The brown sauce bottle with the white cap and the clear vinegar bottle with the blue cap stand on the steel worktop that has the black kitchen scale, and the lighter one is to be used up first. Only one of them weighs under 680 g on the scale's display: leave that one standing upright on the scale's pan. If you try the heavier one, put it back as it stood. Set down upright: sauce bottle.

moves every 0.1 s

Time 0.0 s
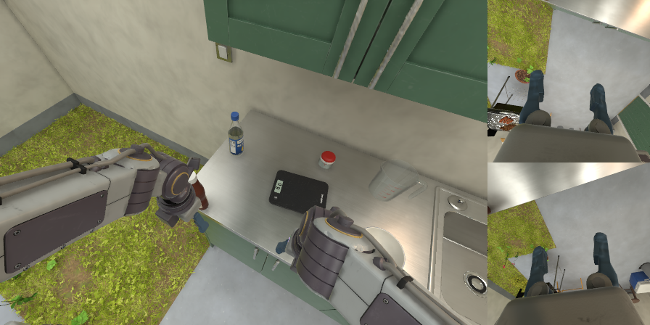C555 R530626274500600500587500450072e551547223 L469621295500600500587500450072e450528247

hold
B503496500
B511486500
B521473500
B528463500
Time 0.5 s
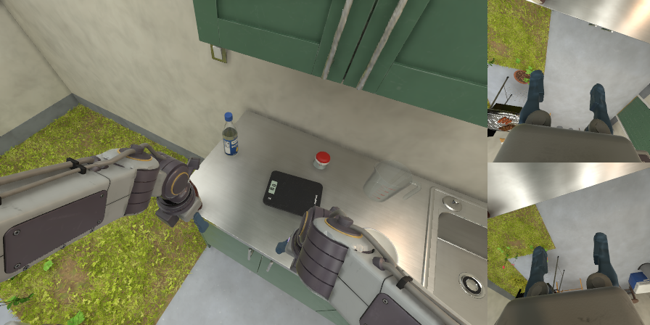C555 R532626275500600500586500449072e550546223 L471621296500600500586500449072e449528248

B530460500
B526465500
B518476500
hold
hold
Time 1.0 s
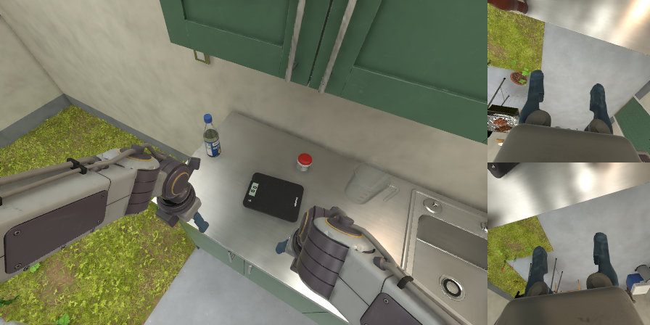C555 R528628274500600500586500450072e548549222 L467623295500600500586500450072e448530247

hold
hold
hold
hold
L494502504502499499500
L488504509503498499500
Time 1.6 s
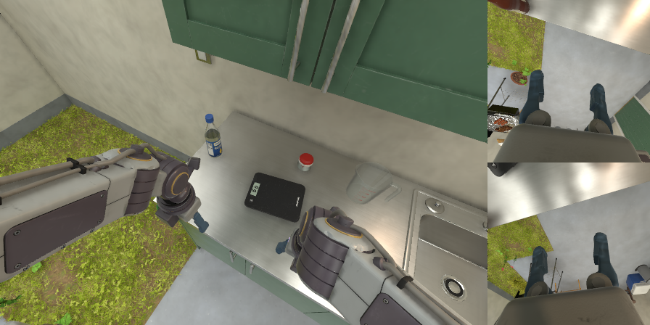C555 R528628274500600500586500450072e549548222 L467623295500600500586500450072e448530247

L478508516507496498500
L470511522510494497500
L463514528514492495500
L460515532517490494500
L458516533519489494500
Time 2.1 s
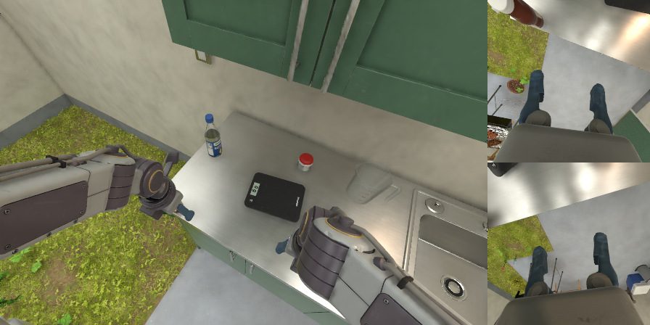C555 R528628274500600500586500450072e549548222 L455627304505599514590501457072e444530252

L459517534520489494500e485505521
L460518534520489494500e491509525
L460519535520488493500e495512530
L461521536520488493500e489516535
L462523536520488493500
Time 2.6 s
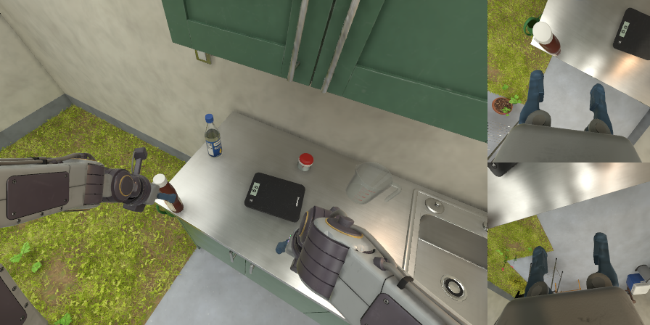C555 R528628274500600500586500450072e549548222 L440635318510591540596502472072e439534262

L467524535518490495500
L473524531515492496500
L482521525510494497500
L490517518506496498500
L496511511
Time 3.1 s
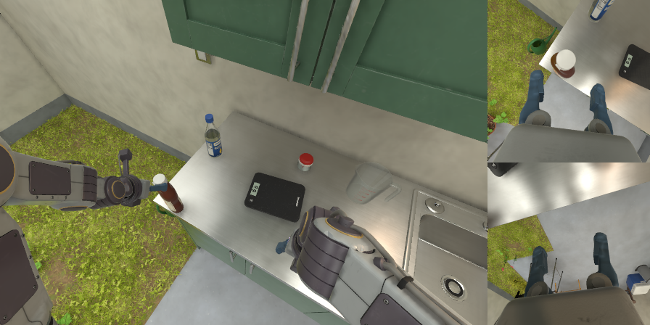C555 R528628274500600500586500450072e549548222 L430644330510582557598500483072e430543276

L499507506
L500503503
hold
hold
hold
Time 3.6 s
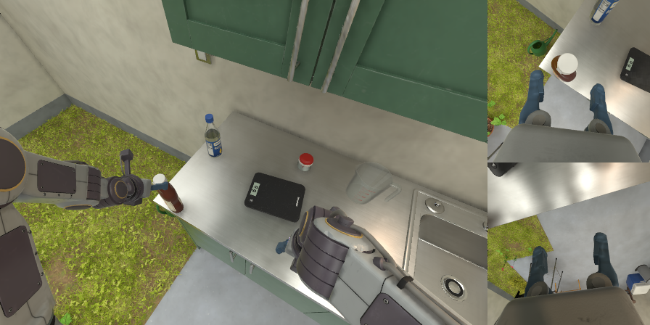C555 R528628274500600500586500450072e549548222 L430646331510581558599500483072e430544277

L500505506
L500511512
L500520519
L501525523
L502527523
